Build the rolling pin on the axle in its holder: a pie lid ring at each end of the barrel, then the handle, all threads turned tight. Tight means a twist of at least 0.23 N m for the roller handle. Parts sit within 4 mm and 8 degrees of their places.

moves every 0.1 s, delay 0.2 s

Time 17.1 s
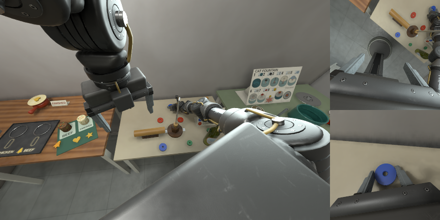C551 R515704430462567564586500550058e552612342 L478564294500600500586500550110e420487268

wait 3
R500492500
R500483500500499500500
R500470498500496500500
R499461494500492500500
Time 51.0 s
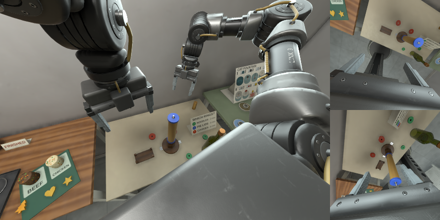C551 R524603365485595473587500450084e587525352 L478564294500600500586500550110e421487265

hold
hold
hold
hold
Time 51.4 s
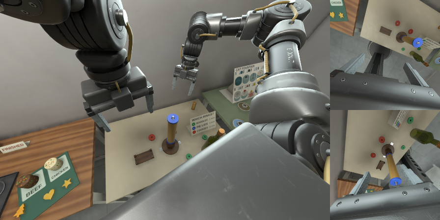C551 R523603366485595473587500450084e587525354 L478564294500600500586500550110e420487269

R505502507501501500500
R511503513502502499500
R519506523503503498500
R526509532504505497500
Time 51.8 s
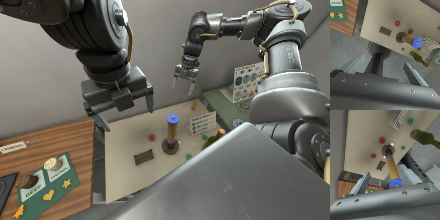C551 R525603367485595474586500450084e587525353 L478564294500600500586500550110e420487267

R534512543506506496500
R539514550507507495474
R542515554507507495500e497503502
R543514554507508495500e492503504
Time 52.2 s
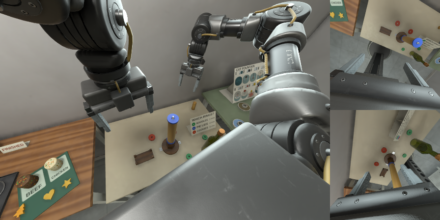C551 R535607381487597480583500444084e588527353 L478564294500600500586500550110e420487268

R543514554508508494500
R543514554508508494500
R542515553507507494500
R540515550506507494500
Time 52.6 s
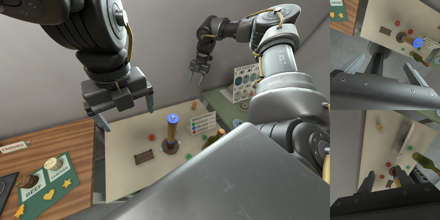C551 R552613401492599490577500436058e586528355 L478564294500600500586500550110e420487268

R532515541506505495500
R524516531505504496500
R514516519
R507514510502502498500
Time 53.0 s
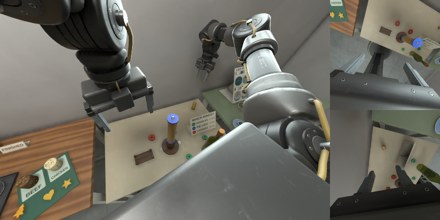C551 R566619419498600498571500430058e576535359 L478564294500600500586500550110e420487268

R502509504
hold
R500500500
hold
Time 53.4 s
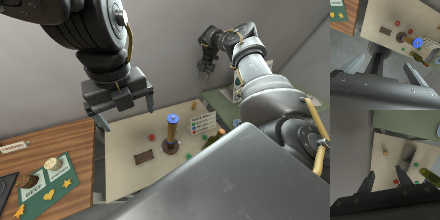C551 R569624423500600500570499428058e571541361 L478564294500600500586500550110e420487268

hold
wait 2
R500503500e499506501 L500503500e500503500
R500508500e499511501 L500508499e500508500
R500514499e499516500 L500514499e500514500
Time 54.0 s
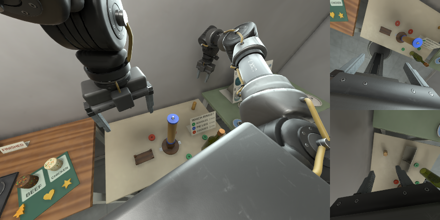C551 R569624423500600500569500428058e571541361 L478564294500600500586500550110e420487268

R499520500e500519500 L500519500e500519500
R500525500e500524500 L500525500e500524501
R500528500e500527500 L500529500e500527502
R500527500e500527500 L500528500e500527502
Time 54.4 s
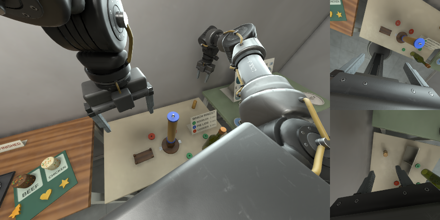C551 R569624423500600500569500428058e571541361 L478564294500600500586500550110e420486268

R500526500e500525500 L499526500e499525501
R500523500e500523500 L499523500e500523500
R500522499e500522500 L499522499e500522499
R499522499e500523500 L500522499e500523500
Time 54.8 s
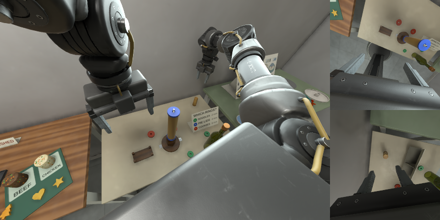C551 R569625423500600500569500428058e571541361 L478566294500600500586500550110e420487269

R500522499e500523500 L500522499e500523500
R500522500e500522500 L500522500e500523500
R500523500e500523500 L500523500e500523500
R500523500e500523500 L500523500e500523500
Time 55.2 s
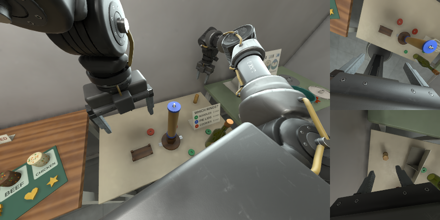C551 R569625423500600500569500428058e571542361 L478566294500600500586500550110e420487269

R500521500e500522500 L500521500e501522499
R500521500e500522500 L500522500e500522499
R499522500e500523500 L500523499e500523500
R500523500e500523500 L500523499e500523500
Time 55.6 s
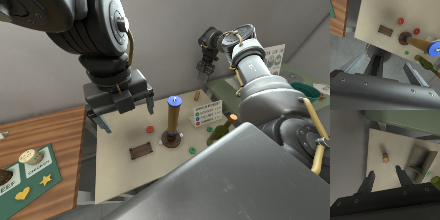C551 R569625423500600500569500428058e571541361 L478565294500600500586500550110e420487269

R500523500e500523500 L500522500e500523500
R500522500e500523500 L500522500e500522500
R500520499e500521500 L500520500e500521499
R500514500e500517500 L500515500e501518496
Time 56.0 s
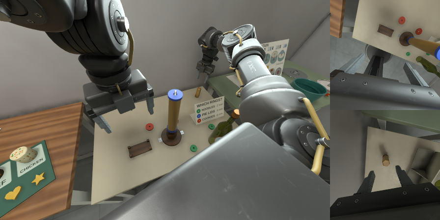C551 R569625423500600500570500428058e571541361 L478565294500600500586500550110e420486269

R500508500 L499508500
hold
L500500499
hold
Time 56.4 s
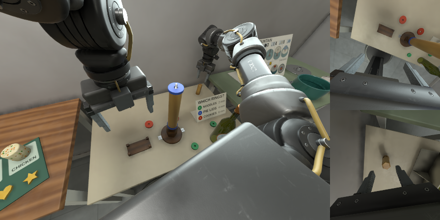C551 R569623423500600500569500428058e571541361 L478563294500600500586500550110e420486268

hold
hold
R500507499
R500514498500499500500
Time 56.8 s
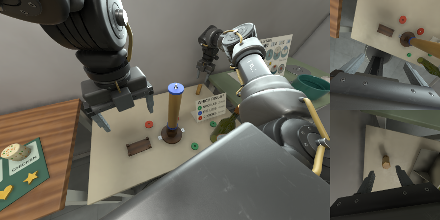C551 R569623423500600500569500428058e571541361 L478564294500600500586500550110e420487268

R500525498
R500532498e501523500
R501536498
R500535499
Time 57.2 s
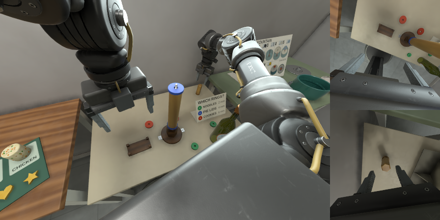C551 R569630423500600500570499429058e571544361 L478564294500600500586500550110e420487268

R500530500
R500524500
R500517500
R500512500
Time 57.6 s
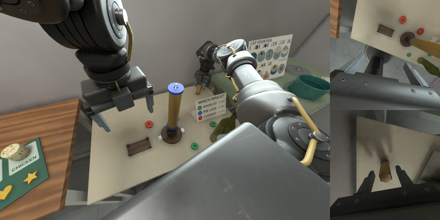C551 R569643422500600500570499429058e570554362 L478564294500600500586500550110e420487268

hold
R500502499
hold
R500500500500500500460
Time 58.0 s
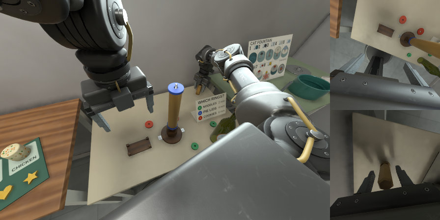C551 R569647422500600500570500429058e569558362 L478564294500600500586500550110e420487268

R500500500500500500460
R500500500500500500460
R500499500500500500460
R500499500500500500472
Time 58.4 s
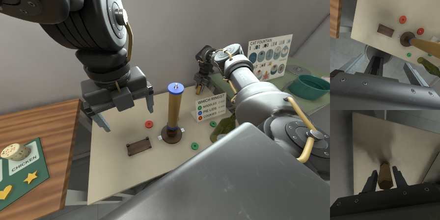C551 R569647422500600500570500429034e569558362 L478564294500600500586500550110e420487268

hold
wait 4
R499492499500499500500
R498483498500497500500e505490500
R496472495500493500500
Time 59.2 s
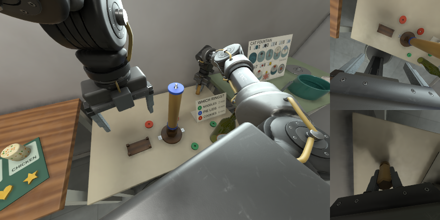C551 R569647422500600500570499429027e569557362 L478564294500600500586500550110e420487268

R493466491500489500500
R490463485500483500500
R487462480500478501500
R484462475499472501500
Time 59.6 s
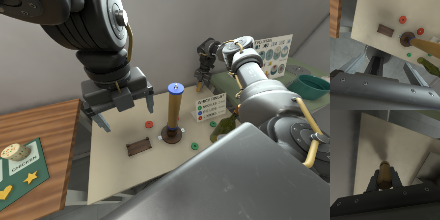C551 R567636420501600500578500437027e574551361 L478564294500600500586500550110e420487268

R481462471499467500500e522465488
R478460466499461500500
R476459462499457500500
R475457459499454500500
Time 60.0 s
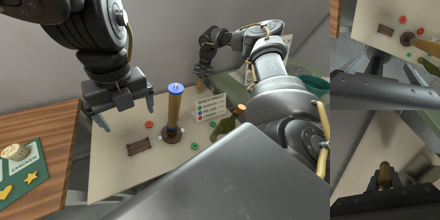C551 R561622410500600500596500472027e585538357 L478564294500600500586500550110e420487268

R475458459499453500500
R474457458499453500500e506467486
R473457458499453500500e501460484
R473456457499452500500e497459484
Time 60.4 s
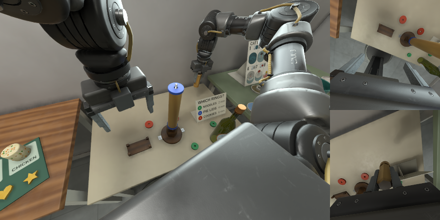C551 R551605395500600501595500532027e591526352 L478564294500600500586500550110e420487268

R473456457499452500500e495462484
R473457458499452500500e492460482
R473456458499452500500e490460480
R473456458498453500500e489463481
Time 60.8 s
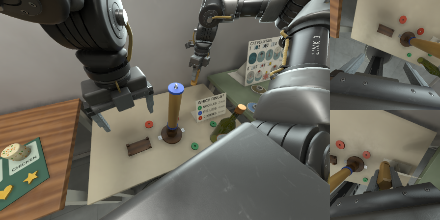C551 R541588379500600501557499582027e592511346 L478564294500600500586500550110e420487268

R473456458498452500500e488467481
R473456458499452500500e487468480
R473457458499453500500e486469479
R473456458499453500500e484468477
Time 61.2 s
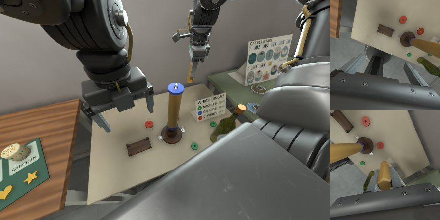C551 R531572363500600501496500600027e588497338 L478564294500600500586500550110e420487268

R473457458499453500500e483469476
R474460460499455500500e483472476
R475464462499457500500e483475477
R478472467498462500500e484480480
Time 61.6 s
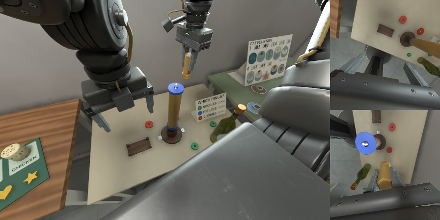C551 R521555347500600501438499578027e583485329 L478564294500600500586500550110e420487268

R481480472499468500500
R485490479499476500500
R489498485499482500500
R494506490499489500500
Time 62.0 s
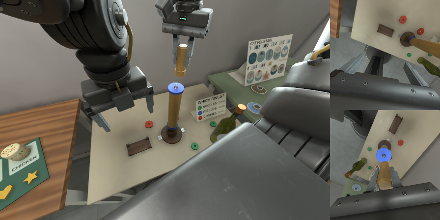C551 R514545335500600501409500540027e577477321 L478564294500600500586500550110e420487268

R497509495
R499507498500498501500
L500500500
hold
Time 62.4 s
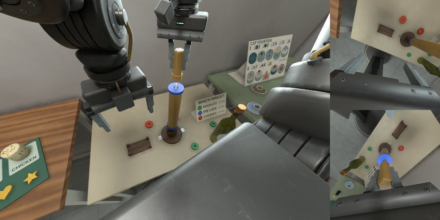C551 R511547331500600500404500528027e575476321 L478564294500600500586500550110e420487268

hold
R499506498
R499511498
R499514498
R500512499
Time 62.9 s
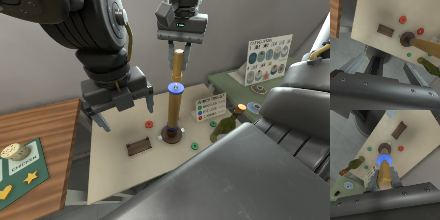C551 R511548331500600500404500527027e576477322 L478564294500600500586500550110e420487268

R500511499
R500509500
R500506500
hold
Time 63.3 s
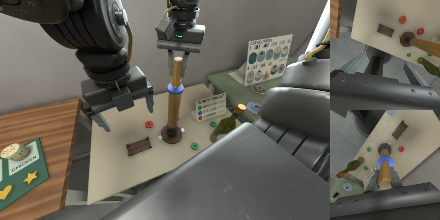C551 R511553330500600500404500527027e576479325 L478564294500600500586500550110e420487268

R499500500500500500500
hold
hold
R500500500
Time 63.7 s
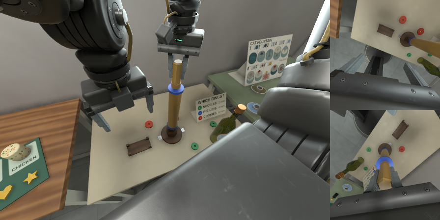C551 R511555330500600500404500527027e576480326 L478564294500600500586500550110e420487268

R500500500500512500500
R500500500500534500500e500499499
R500500500500552500500
R500500500500560500500
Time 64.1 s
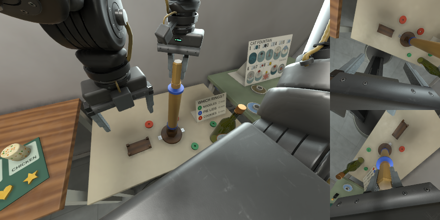C551 R511555330500600500405500531027e575480326 L478564294500600500586500550110e420487268

R500500500500561500500e500502502
R500500500500561500500
R500500499500561500500
R500500499500562500500e500502502
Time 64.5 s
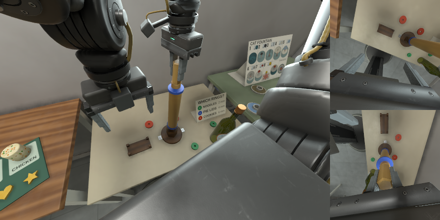C551 R511555330500600500451500587027e575480327 L478564294500600500586500550110e420487268

R499500500500561500500
R499500500500561500500
R500500500500561500500e500501502
R500500500500562500500
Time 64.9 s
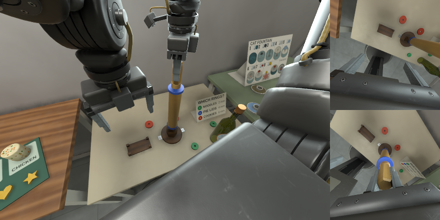C551 R511555330500600500531500595027e575481327 L478564294500600500586500550110e420487268

R500500500500561500500
R500500500500561500500e500502502
R500500500500561500500
R500500500501562500500
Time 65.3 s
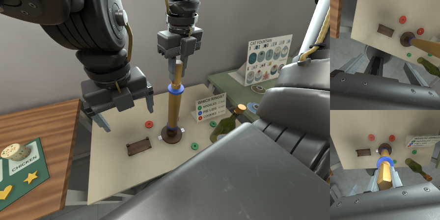C551 R511555330500600499591500542027e575482329 L478564294500600500586500550110e420487268

R499500500501561500500e499502502
R499500500500561500500e499500499
R499500500500562500500e500494492
R500500500501561500500
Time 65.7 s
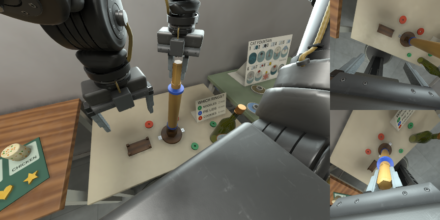C551 R511555330500600499593500462027e575482329 L478564294500600500586500550110e420487268

R500500500501562500500e501497497
R500500500501561500500
R500500500500562500500e500500500
R500500500500561500500
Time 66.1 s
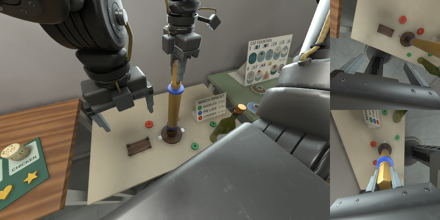C551 R511555330500600500535500406027e575481328 L478564294500600500586500550110e420487268

R500500500500562500500
R500500500500562500500e499502502
R500501500500550500500e498505506
R500500500500530500500e496513516
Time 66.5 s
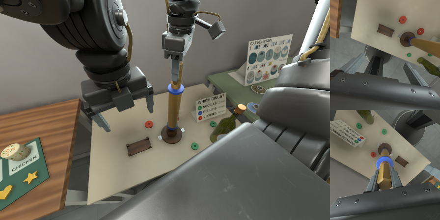C551 R511555330500600500456500410027e575482329 L478564294500600500586500550110e420487268

R500500500500513500513e495517520
hold
hold
hold
